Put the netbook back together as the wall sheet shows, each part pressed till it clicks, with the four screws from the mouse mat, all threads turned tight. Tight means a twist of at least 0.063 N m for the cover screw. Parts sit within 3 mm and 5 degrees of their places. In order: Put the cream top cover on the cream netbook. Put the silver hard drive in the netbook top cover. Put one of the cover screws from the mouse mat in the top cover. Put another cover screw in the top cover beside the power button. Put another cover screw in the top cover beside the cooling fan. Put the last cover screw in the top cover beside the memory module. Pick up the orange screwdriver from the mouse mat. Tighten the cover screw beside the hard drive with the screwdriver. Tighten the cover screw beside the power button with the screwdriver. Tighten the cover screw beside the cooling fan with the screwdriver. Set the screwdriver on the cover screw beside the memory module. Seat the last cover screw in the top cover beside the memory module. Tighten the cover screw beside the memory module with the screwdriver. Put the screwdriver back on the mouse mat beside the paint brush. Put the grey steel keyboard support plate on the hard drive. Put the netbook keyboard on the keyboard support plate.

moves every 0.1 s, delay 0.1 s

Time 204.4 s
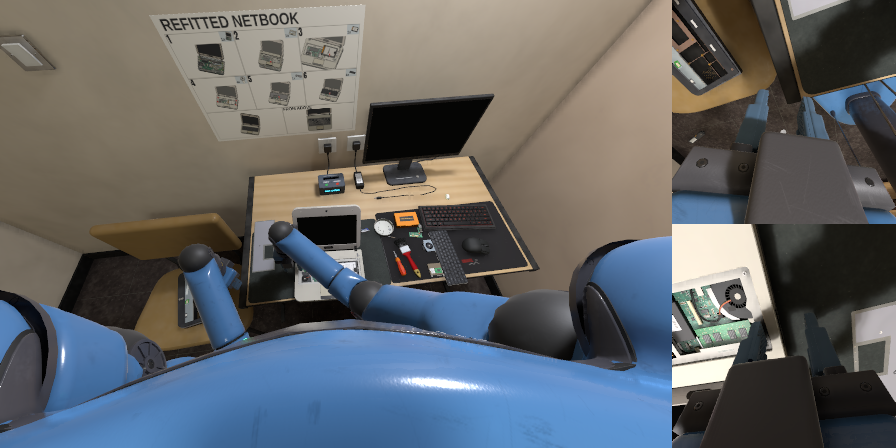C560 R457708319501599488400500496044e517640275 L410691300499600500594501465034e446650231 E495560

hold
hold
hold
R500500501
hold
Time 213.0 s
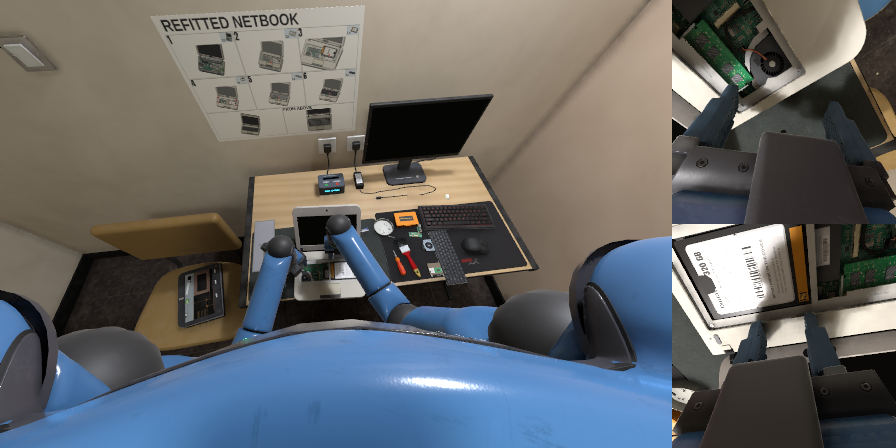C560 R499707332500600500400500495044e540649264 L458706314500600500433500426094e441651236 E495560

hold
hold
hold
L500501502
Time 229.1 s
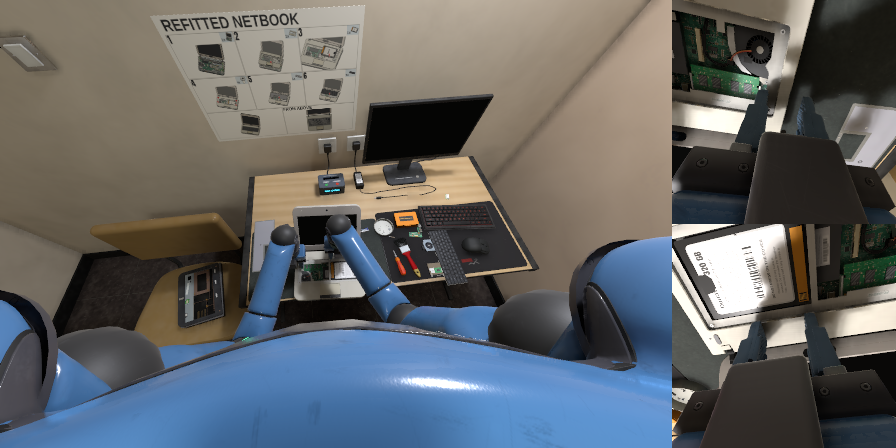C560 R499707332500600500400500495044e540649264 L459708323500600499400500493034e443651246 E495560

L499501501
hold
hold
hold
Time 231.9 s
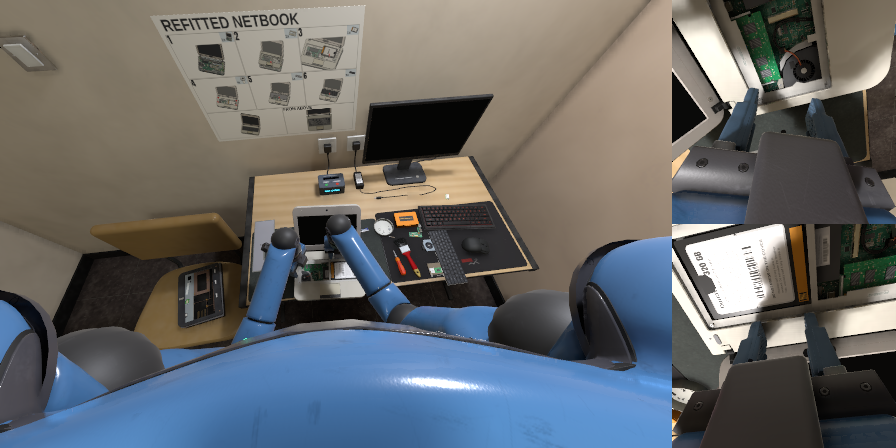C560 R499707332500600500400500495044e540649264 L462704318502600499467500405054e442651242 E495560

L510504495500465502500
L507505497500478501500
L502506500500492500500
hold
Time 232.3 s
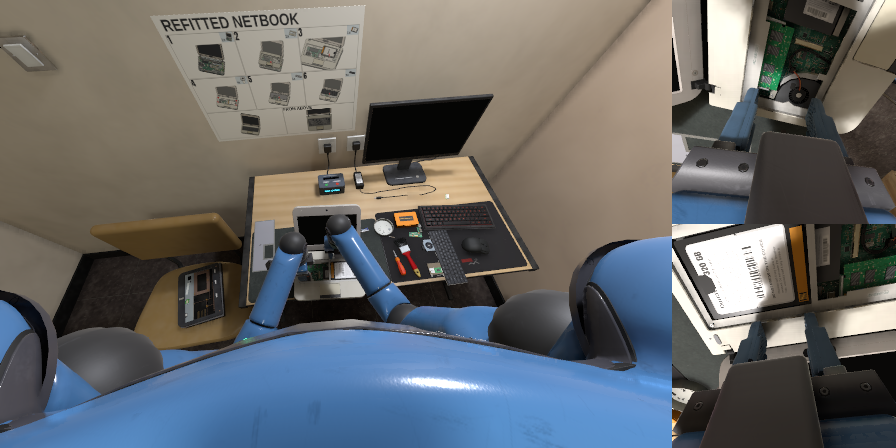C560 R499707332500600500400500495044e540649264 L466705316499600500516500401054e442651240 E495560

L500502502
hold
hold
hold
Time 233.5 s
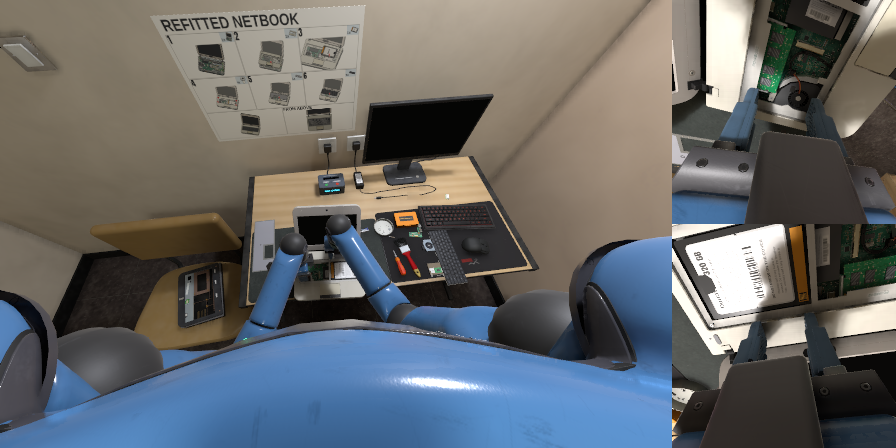C560 R499707332500600500400500495044e540649264 L466706316500600500517500402054e442651240 E495560

L499501501500504500500
L499502501
L499503501
L500504501
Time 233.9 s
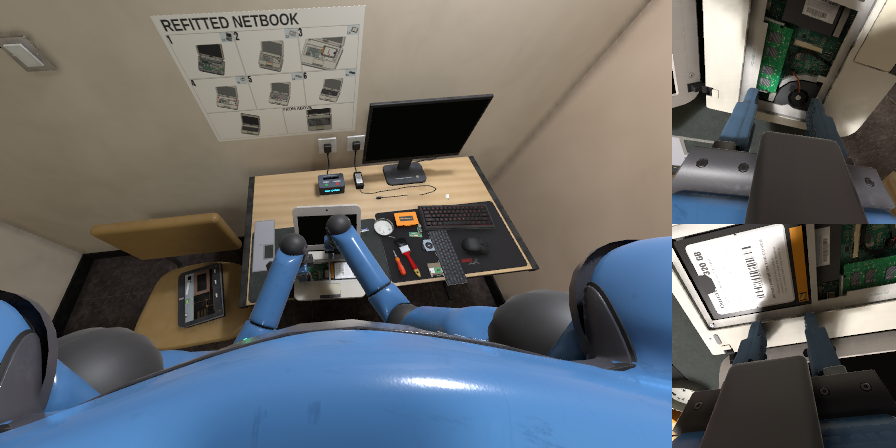C560 R499707332500600500400500495044e540649264 L466706316500600500514501401054e441651240 E495560

L500504502
L500504502
hold
L499503501
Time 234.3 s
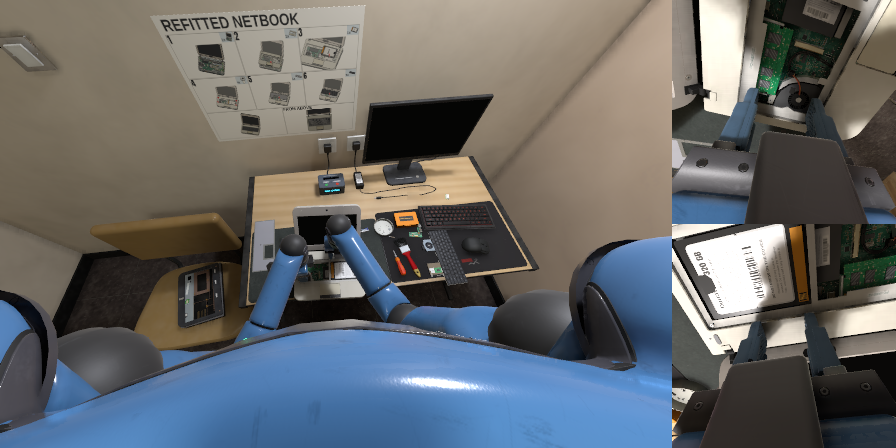C560 R499707332500600500400500495044e540649264 L466708316499600500514501401054e441651240 E495560

hold
L500502501
hold
hold
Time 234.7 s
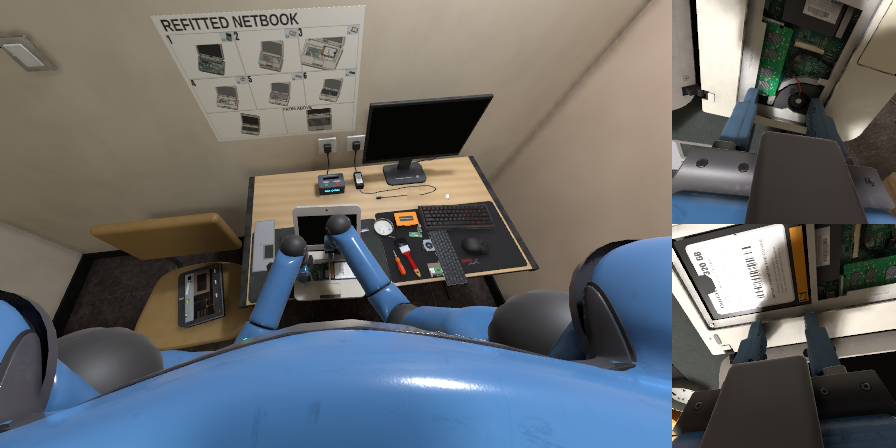C560 R499707332500600500400500495044e540649264 L466708316499600500514500401054e441651240 E495560

hold
hold
hold
hold
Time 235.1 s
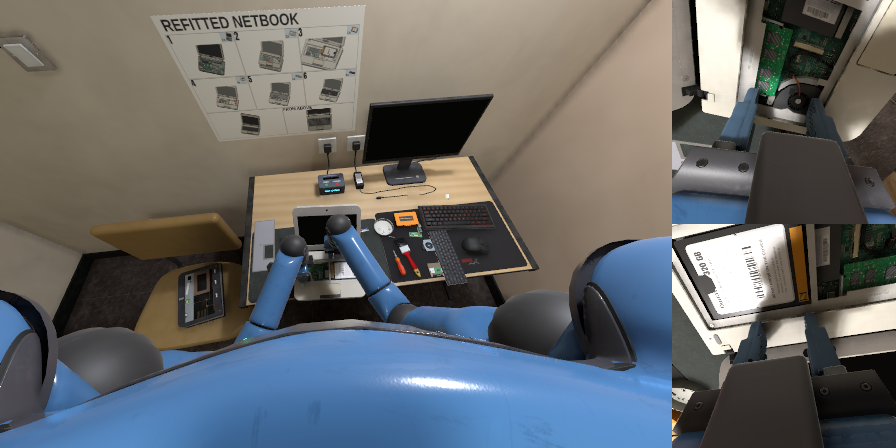C560 R499707332500600500400500495044e540649264 L466708316499600500514500401054e441651240 E495560

hold
hold
hold
L500501502500500500507
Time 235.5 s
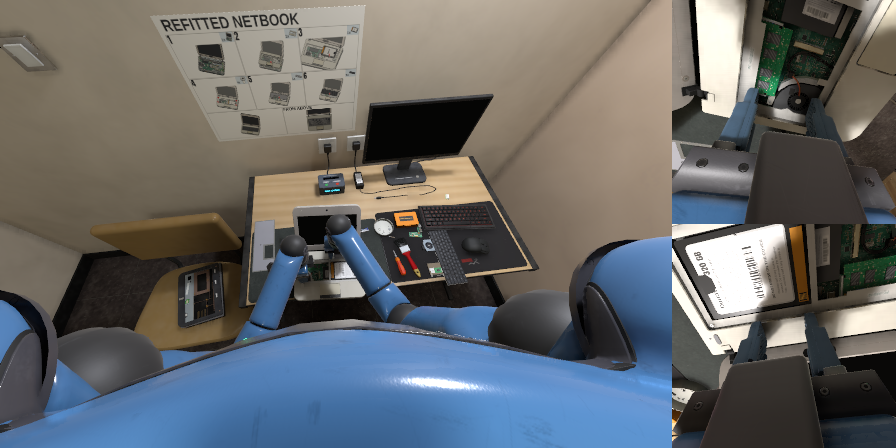C560 R499707332500600500400500495044e540649264 L466708316499600500514500401054e441651240 E495560

hold
hold
hold
hold
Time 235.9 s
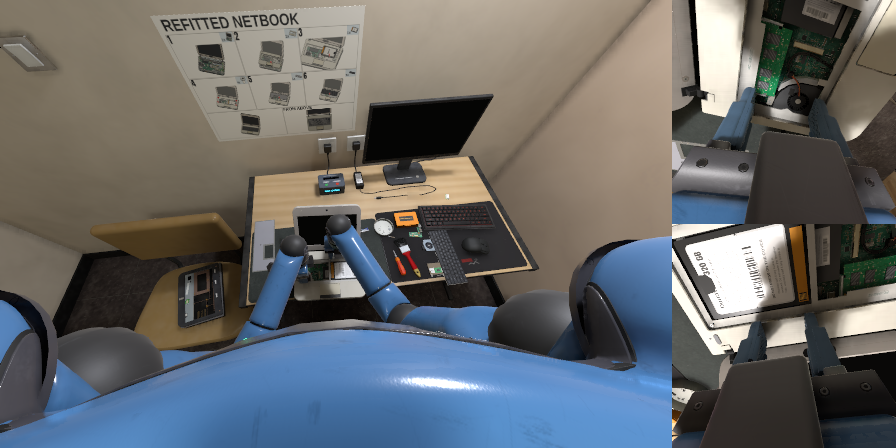C560 R499707332500600500400500495044e540649264 L466708316499600500514500401060e441651240 E495560

hold
L499502502499500500500
hold
hold
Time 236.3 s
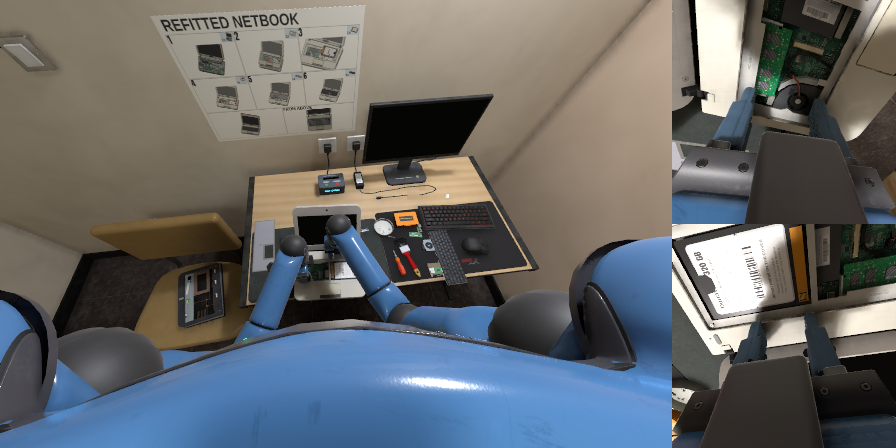C560 R499707332500600500400500495044e540649264 L466708316500600500514500401060e442651240 E495560

L500501502
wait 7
L500501502500500500504
hold
hold
hold
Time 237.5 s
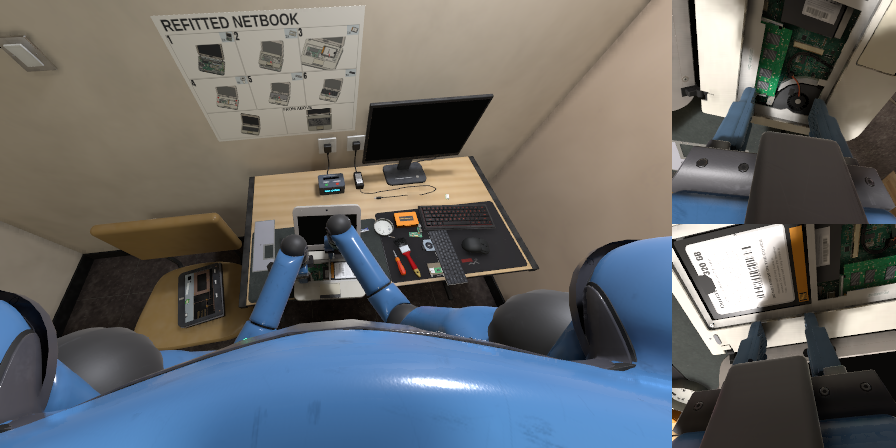C560 R499707332500600500400500495044e540649264 L466708316499600500514500401060e442651240 E495560

hold
hold
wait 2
L500501502500500500508
hold
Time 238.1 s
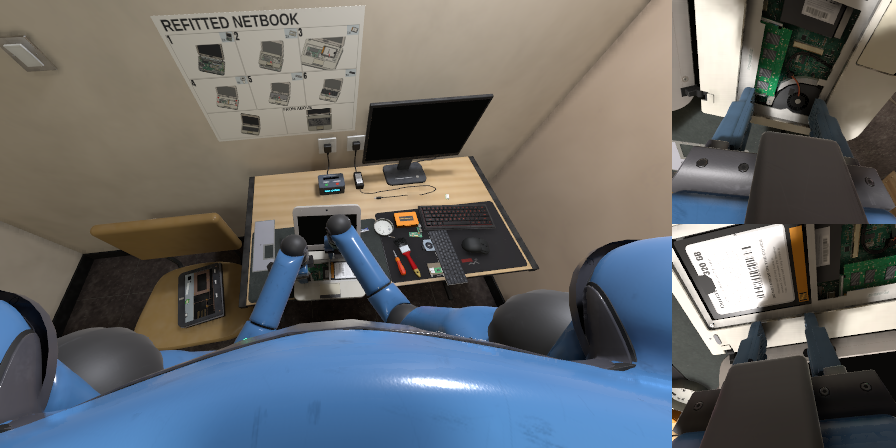C560 R499707332500600500400500495044e540649264 L466708316499600500514500401061e442651240 E495560

hold
hold
hold
hold
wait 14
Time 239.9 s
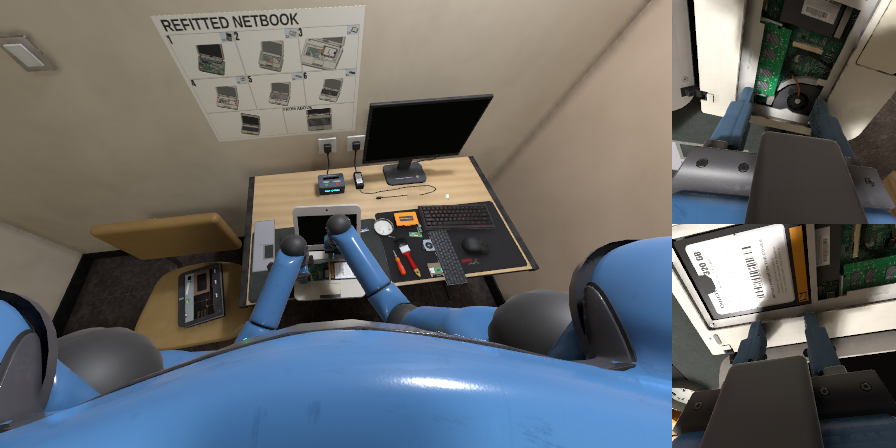C560 R499707332500600500400500495044e540649264 L466708316499600500514500401063e442651240 E495560

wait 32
L500501502500500500509
L499502503
L499502503499500499500
hold
hold
hold
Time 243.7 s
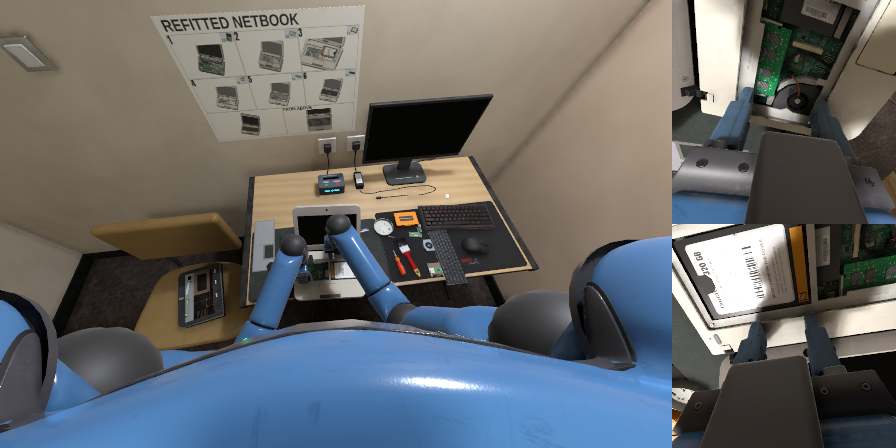C560 R499707332500600500400500495044e540649264 L466708316500600500514500401064e441651240 E495560

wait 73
L499503503500500500497
hold
hold
hold
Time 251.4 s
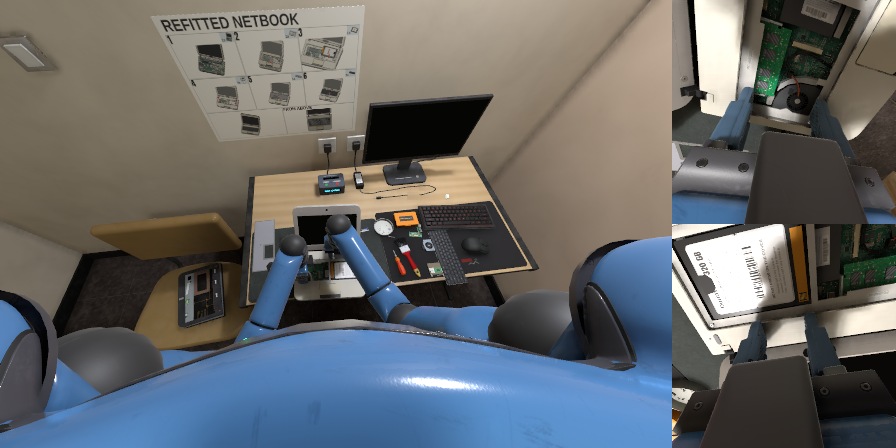C560 R499707332500600500400500495044e540649264 L466708316500600500514500401061e441651240 E495560

L500502502
L500502502499500500500
hold
L500501502
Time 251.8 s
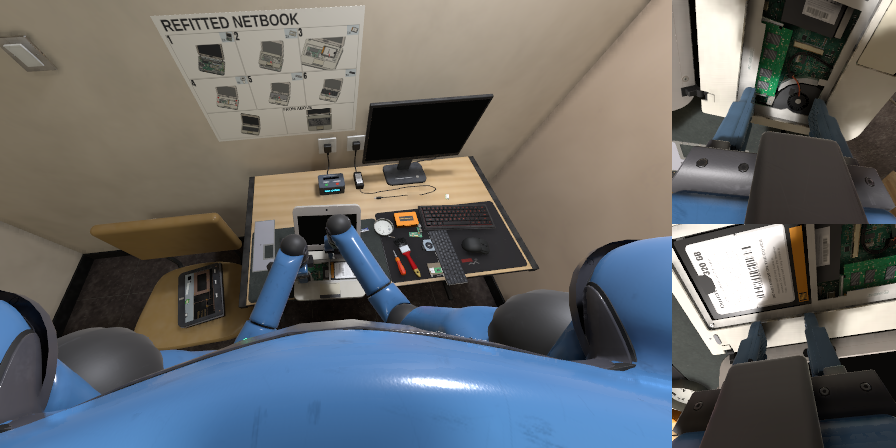C560 R499707332500600500400500495044e540649264 L466708316500600500514500401060e442651240 E495560

hold
hold
L499500502
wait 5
L500499502
hold
hold
hold
hold
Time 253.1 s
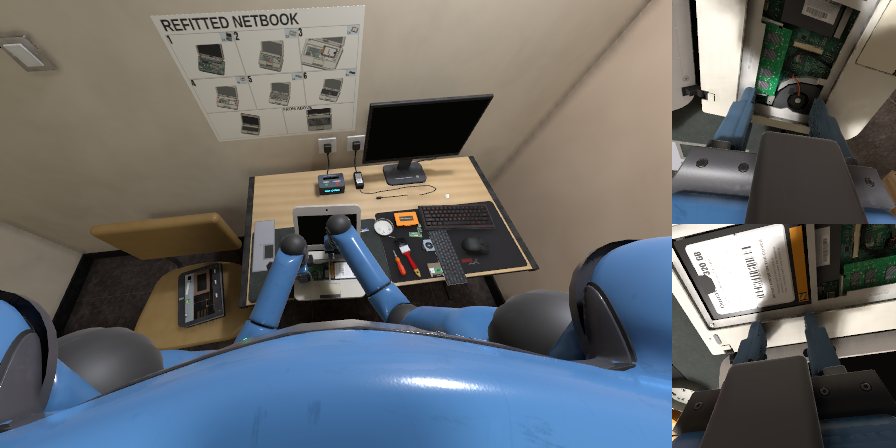C560 R499707332500600500400500495044e540649264 L466708316500600499514499401060e442651240 E495560

hold
hold
hold
hold
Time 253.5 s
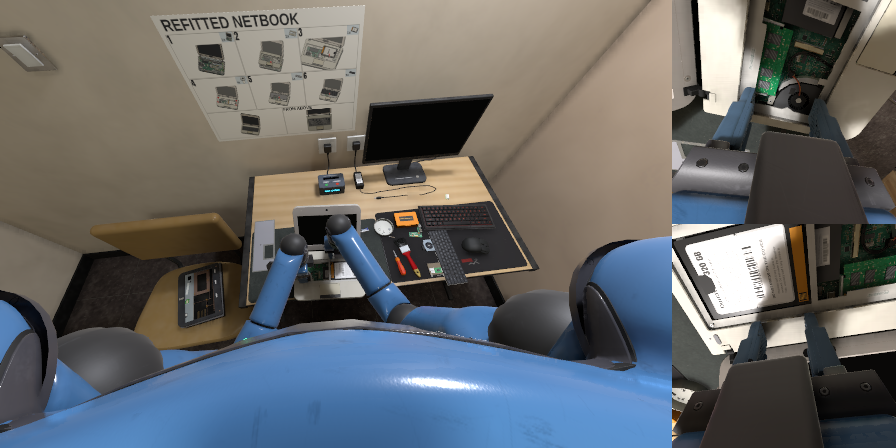C560 R499707332500600500400500495044e540649264 L466708316500600500514500401061e442651240 E495560

hold
hold
hold
L499500502500500500500
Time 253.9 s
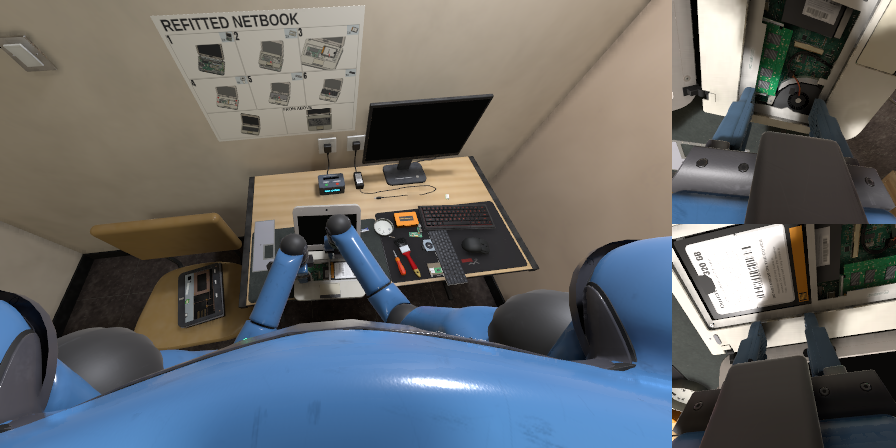C560 R499707332500600500400500495044e540649264 L466708316500600499514500401061e442651240 E495560

hold
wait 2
L500500501500500500500
hold
hold
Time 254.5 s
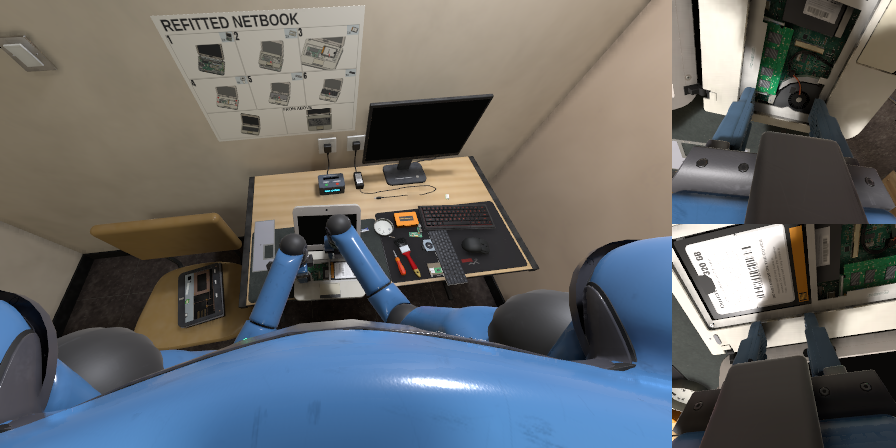C560 R499707332500600500400500495044e540649264 L466708316500600500514500401061e442651240 E495560

hold
hold
L500499502500500500493
L501497501
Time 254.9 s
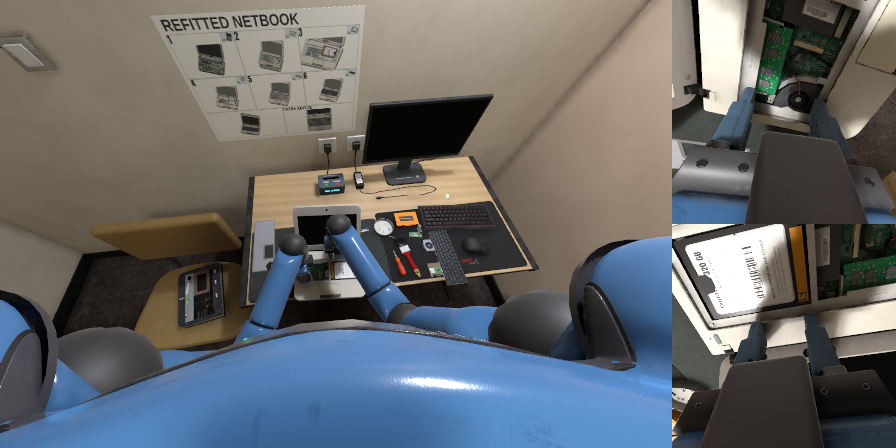C560 R499707332500600500400500495044e540649264 L466707316500600500514500401061e442651240 E495560

L502497501
L502498501
hold
L501500501
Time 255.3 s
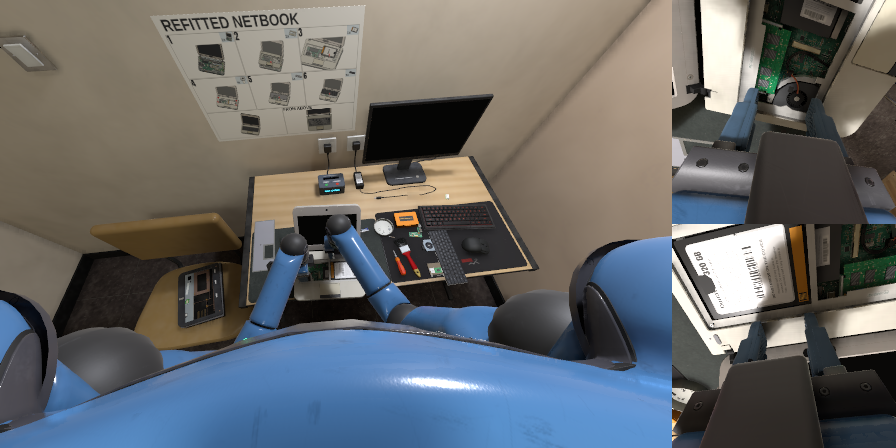C560 R499707332500600500400500495044e540649264 L467706316500600500514500401054e442651240 E495560

hold
L500501501
hold
hold
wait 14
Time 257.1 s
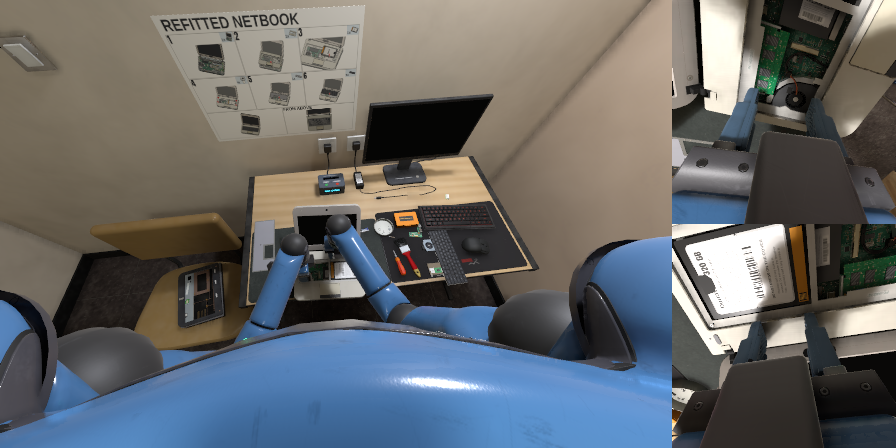C560 R499707332500600500400500495044e540649264 L467706315500600500514500401054e442651240 E495560

hold
hold
L498501505500501500466
L497501508500503500500
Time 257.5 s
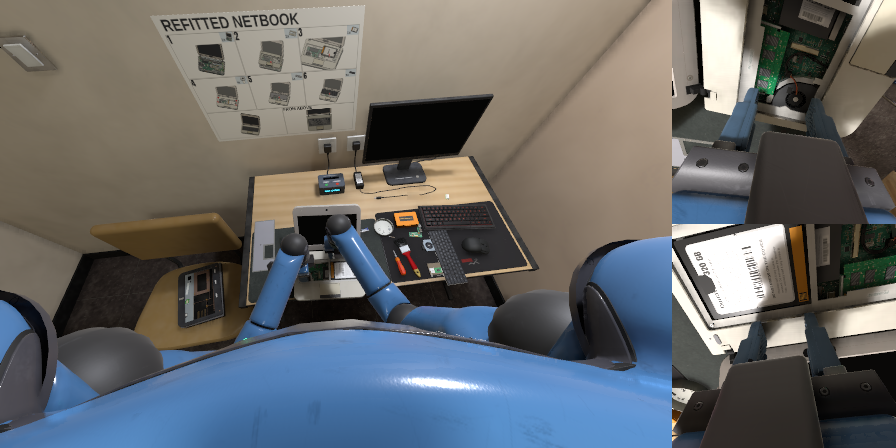C560 R499707332500600500400500495044e540649264 L467706315500600500514500401054e442651240 E495560

L497501510500504500500
L496501510500504500500
L496501510500504500500
L497501509500503500500
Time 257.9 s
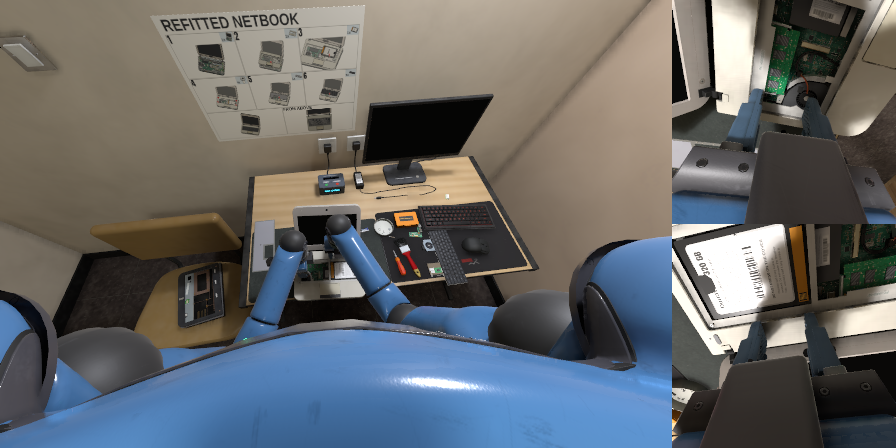C560 R499707332500600500400500495044e540649264 L466706319500600500509500400038e442651243 E495560

L498502506
L499504503
L500504501
L500503501
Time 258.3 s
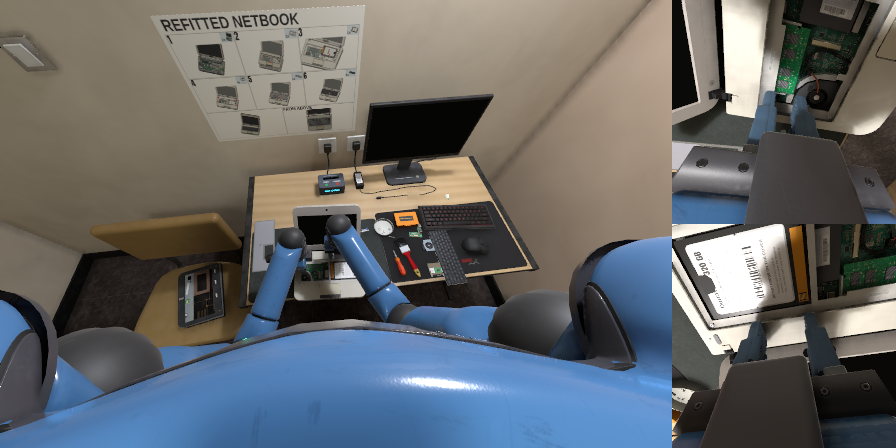C560 R499707332500600500400500495044e540649264 L465707321500600501506501400020e443651244 E495560

hold
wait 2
L500501501
L500502501
L500503501499501500500
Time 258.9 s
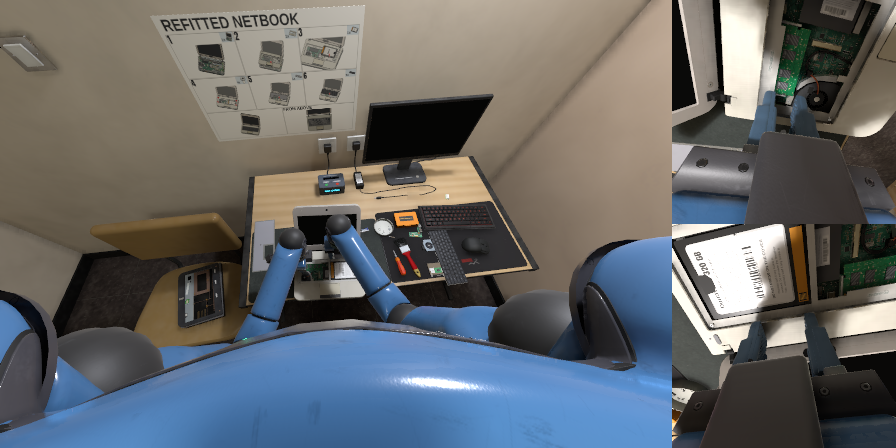C560 R499707332500600500400500495044e540649264 L465707321500600501506501400020e443651244 E495560

hold
L499502502
hold
hold
L499503501
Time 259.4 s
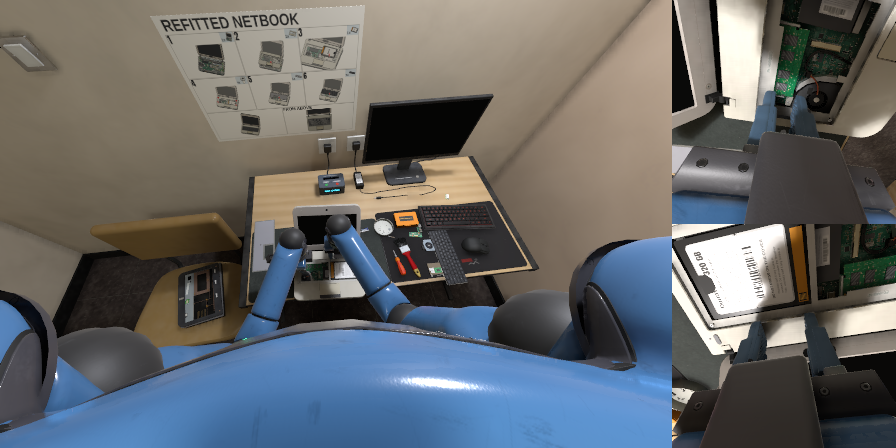C560 R499707332500600500400500495044e540649264 L465708321500600500505500400019e443651245 E495560

hold
L500503500
hold
hold
hold
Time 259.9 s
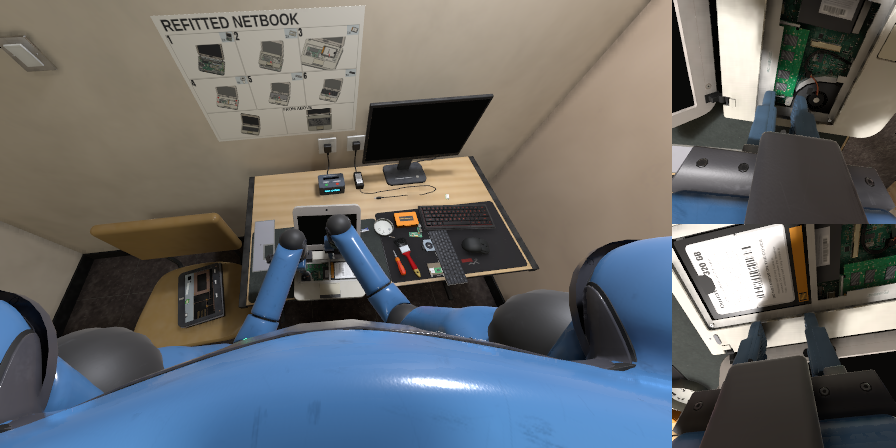C560 R499707332500600500400500495044e540649264 L465708321499600501505501400020e443651244 E495560

L500504499
hold
L500505498
hold
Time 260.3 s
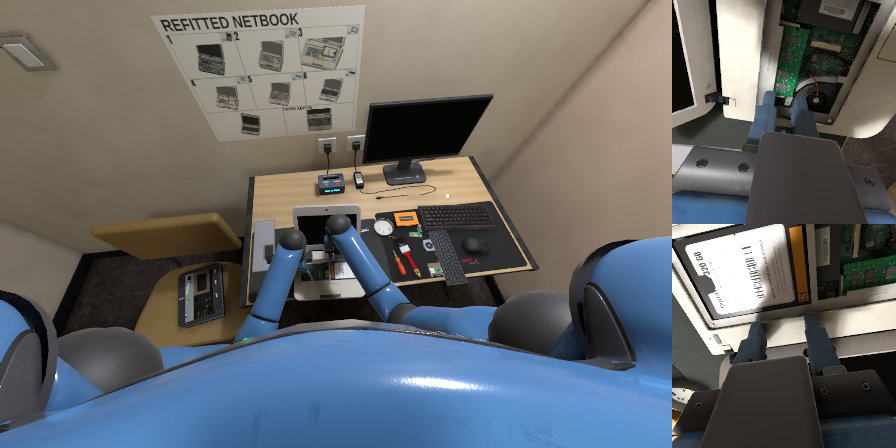C560 R499707332500600500400500495044e540649264 L465708321499600501505501400020e443651244 E495560

L500506497
hold
hold
L500506496
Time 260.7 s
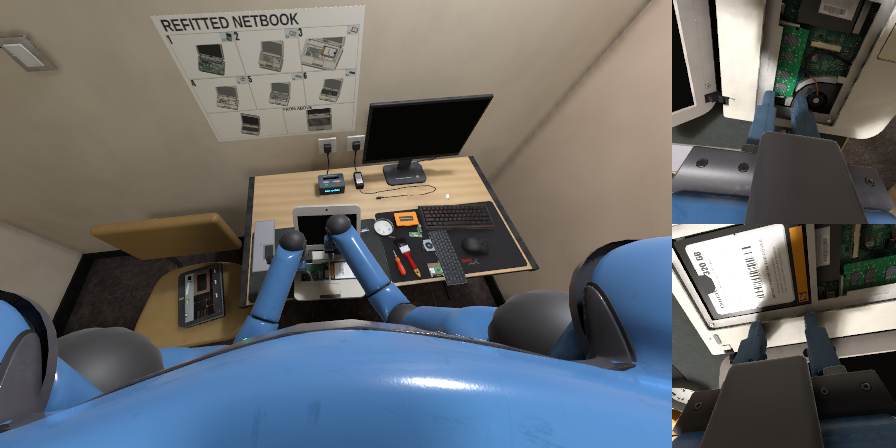C560 R499707332500600500400500495044e540649264 L465708321499600502505502400021e442651243 E495560

hold
hold
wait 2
L500505495496500499500
L500505495495500499500
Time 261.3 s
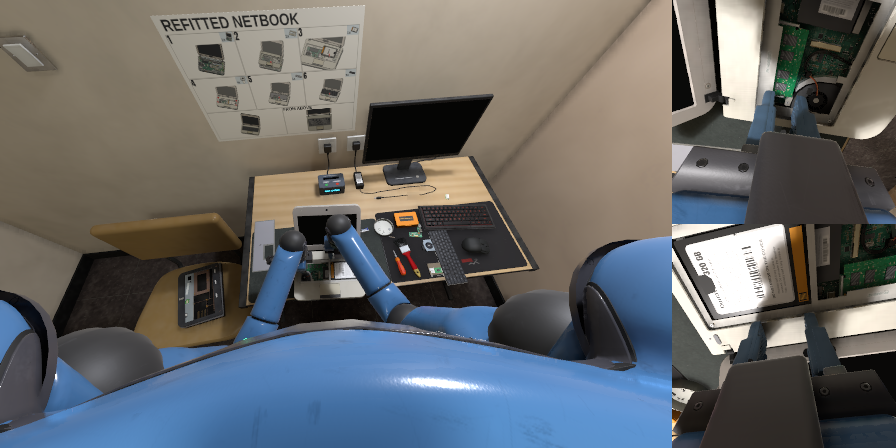C560 R499707332500600500400500495044e540649264 L465708320499600502505502400021e442651243 E495560

L500505496
hold
hold
L500503499
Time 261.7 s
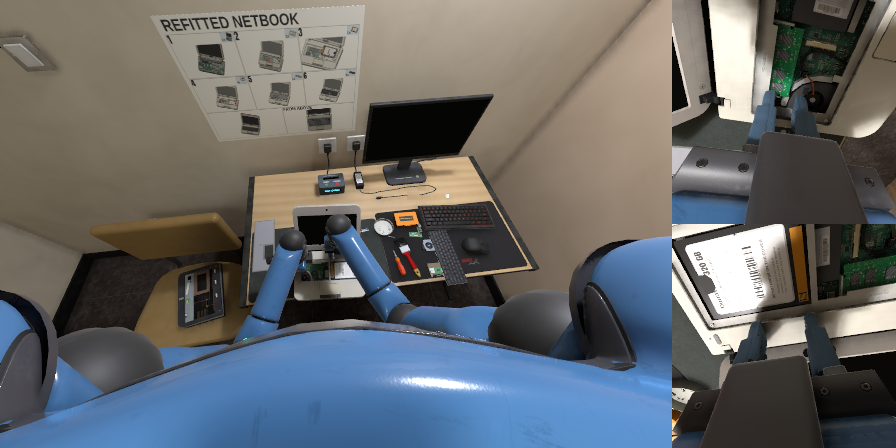C560 R499707332500600500400500495044e540649264 L465708320500600500505500400020e443651244 E495560

hold
hold
hold
hold
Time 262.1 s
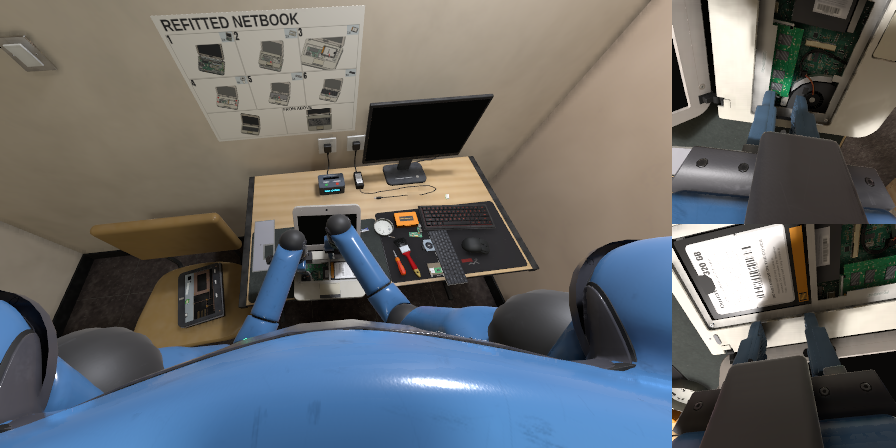C560 R499707332500600500400500495044e540649264 L465708319500600499505499400020e443651244 E495560

hold
hold
L500501500
L500499502
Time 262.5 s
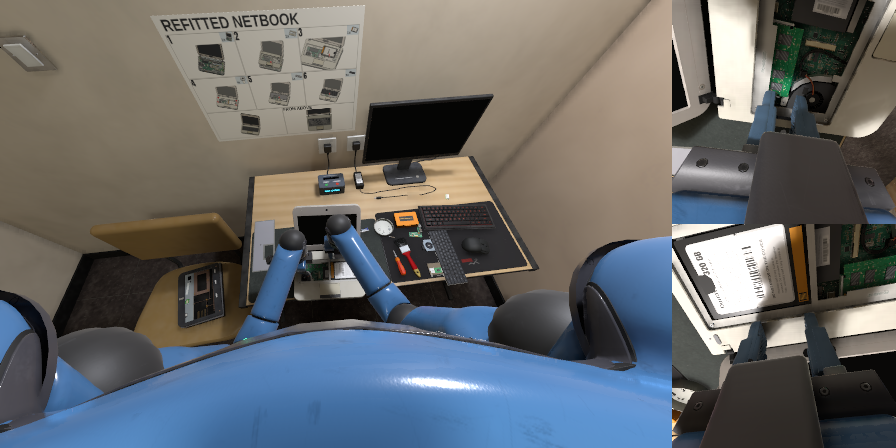C560 R499707332500600500400500495044e540649264 L465708319500600499505499400020e443651244 E495560

L500497503
L500496502
L500496502
L500496502
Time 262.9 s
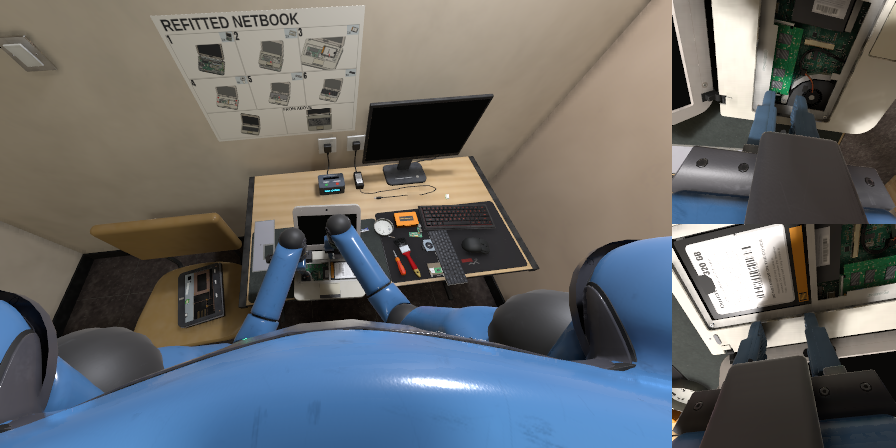C560 R499707332500600500400500495044e540649264 L465707319500600498505498400020e443651244 E495560

hold
L500500501
hold
hold
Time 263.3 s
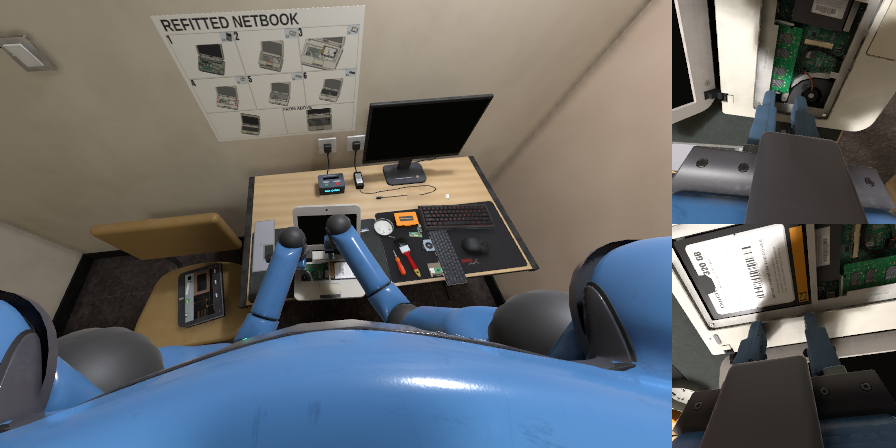C560 R499707332500600500400500495044e540649264 L465706320500600498505498400020e443651244 E495560

hold
L498500501500506500540
L497499500500512500540
L496500500500514500540
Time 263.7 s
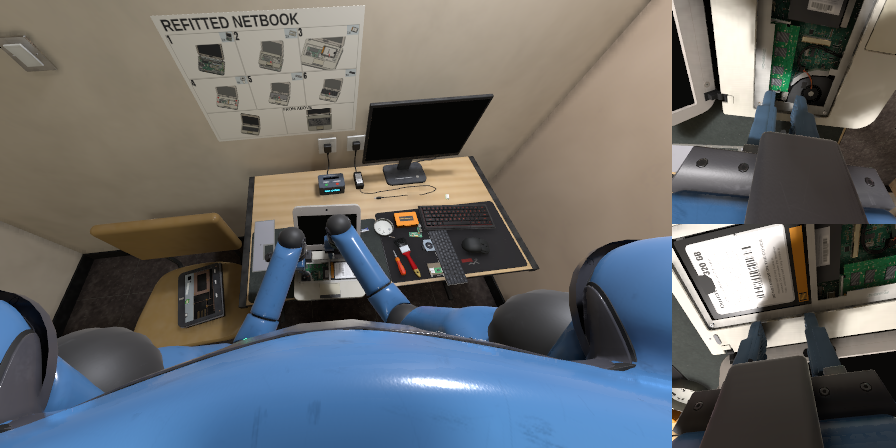C560 R499707332500600500400500495044e540649264 L465705319500600498499498400020e443651244 E495560

L496500500500514500540
L496500500500515500533
L496500500500515500500
L496501500500514500500
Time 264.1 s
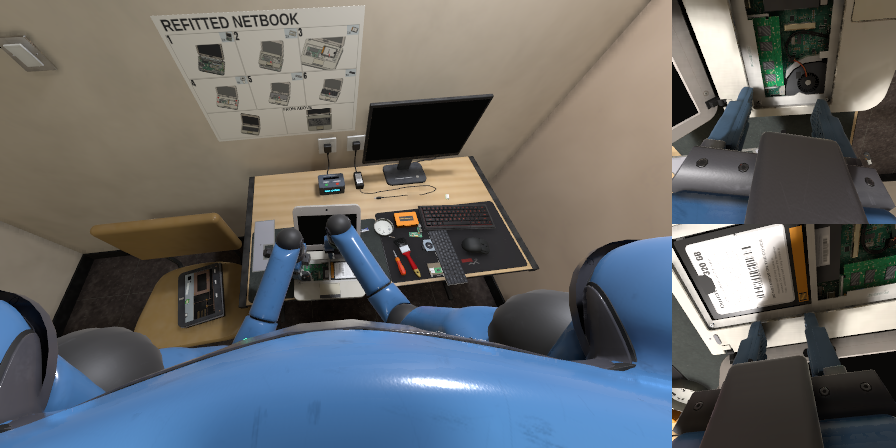C560 R499707332500600500400500495044e540649264 L463705319499600499476499403070e442651243 E495560

L496501499500514500500
L496501499500515500500
L496502500500515500500
L496502500500514500500
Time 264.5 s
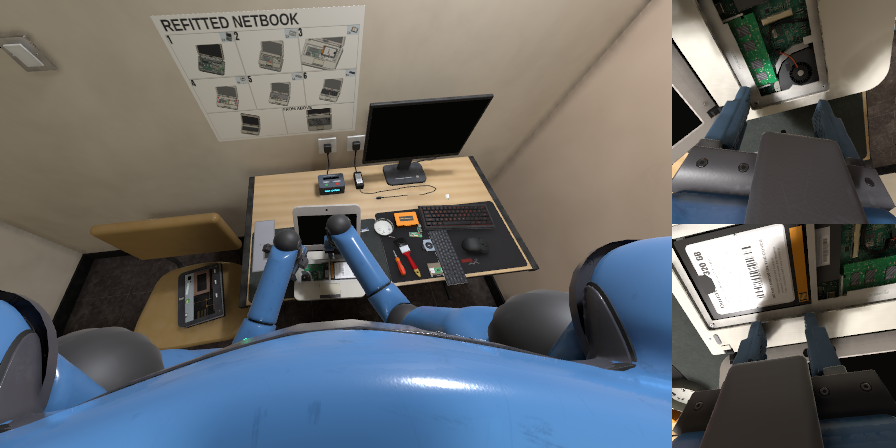C560 R499707332500600500400500495044e540649264 L462705318499600499455499411069e442651241 E495560

L496502499500514500500
L496502499500514499500
L497502500500513499500
L498502501500508500500
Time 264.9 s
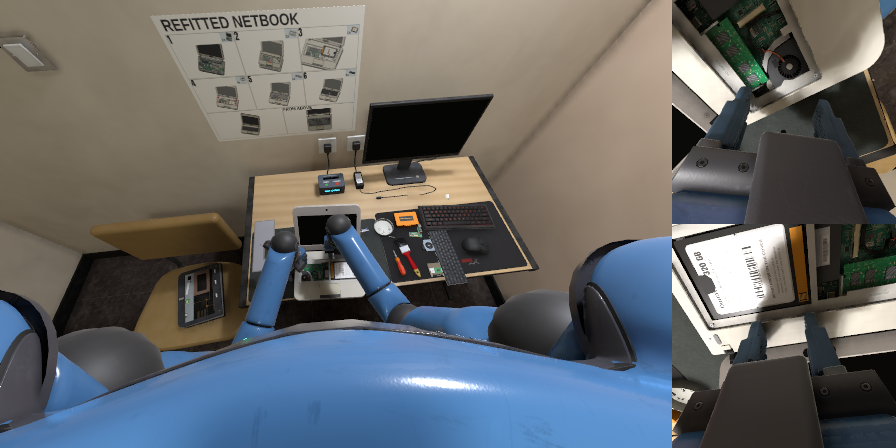C560 R499707332500600500400500495044e540649264 L460706317500600500437500422069e442651240 E495560

hold
hold
L500501501500500500500
hold
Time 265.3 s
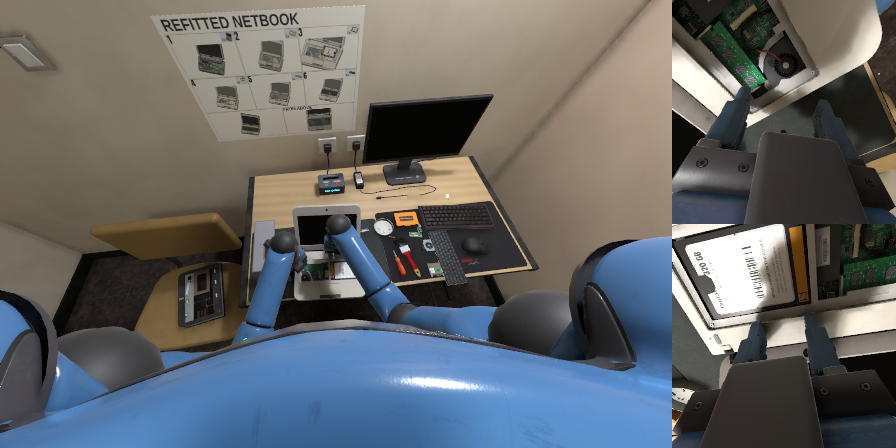C560 R499707332500600500400500495044e540649264 L460706317500600500433500425069e441651239 E495560

hold
hold
hold
hold
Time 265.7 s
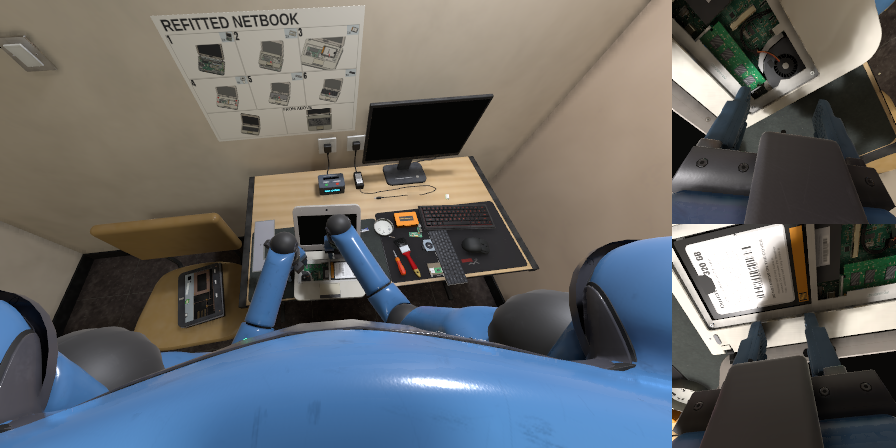C560 R499707332500600500400500495044e540649264 L460706317500600500433500426069e441651239 E495560

hold
hold
hold
hold
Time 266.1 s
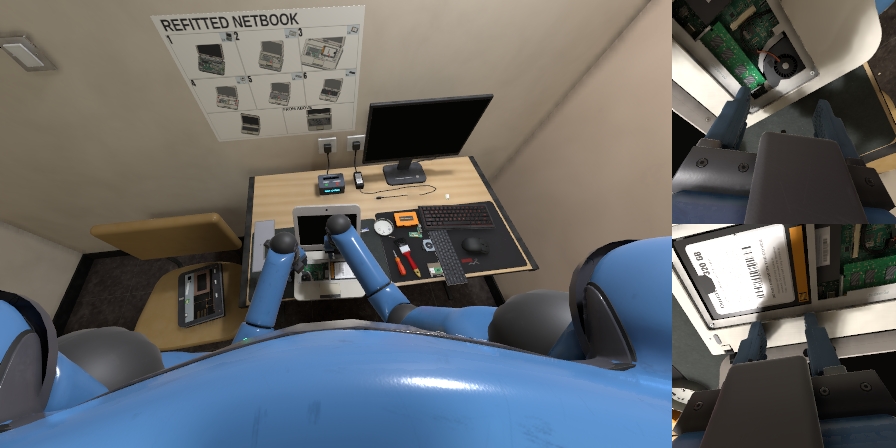C560 R499707332500600500400500495044e540649264 L460706317500600500433500426069e441651239 E495560

hold
hold
L500502502
L500503502
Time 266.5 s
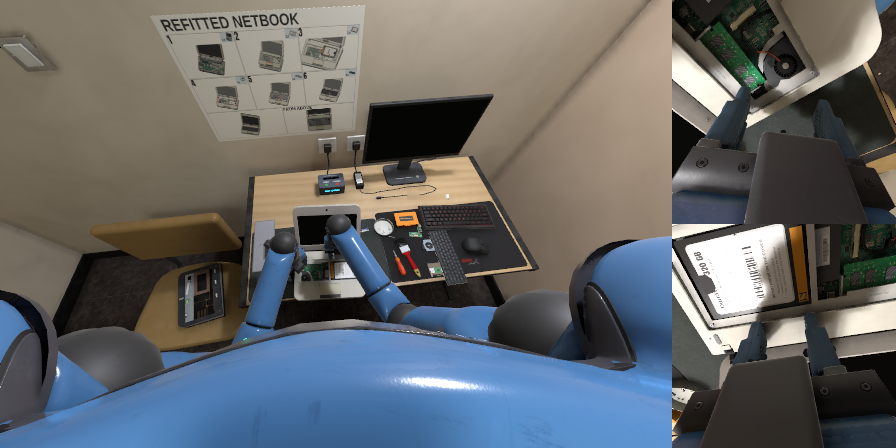C560 R499707332500600500400500495044e540649264 L460706317500600500433500426069e441651239 E495560

L500504502
hold
L500502501
hold
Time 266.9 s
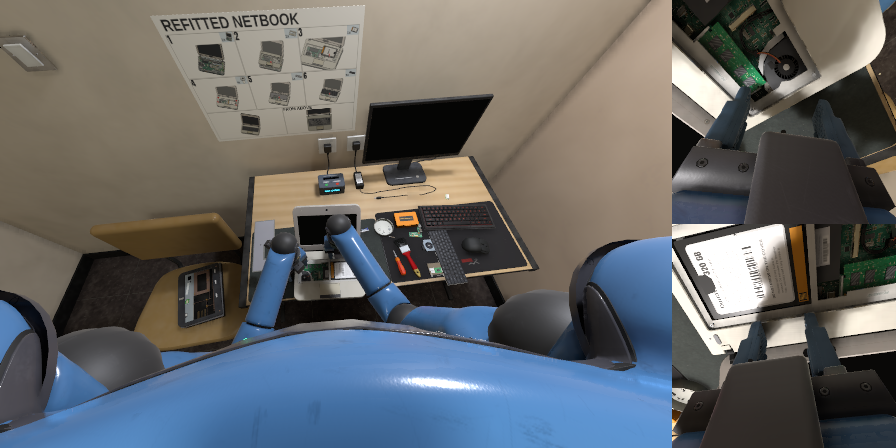C560 R499707332500600500400500495044e540649264 L460707317500600500433500426069e441651239 E495560

hold
hold
hold
hold
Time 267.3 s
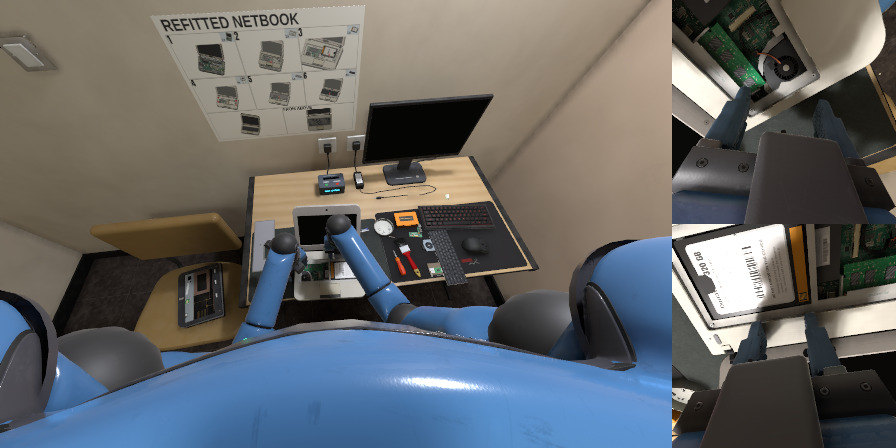C560 R499707332500600500400500495044e540649264 L460707317500600500433500426069e441651239 E495560

hold
L499501502
L499502502
hold
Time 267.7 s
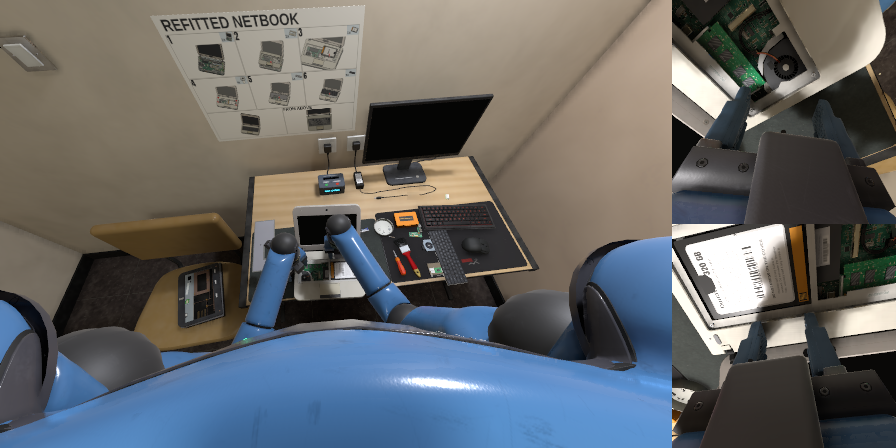C560 R499707332500600500400500495044e540649264 L460707317500600500433500426069e441651239 E495560

hold
L500501501
hold
hold
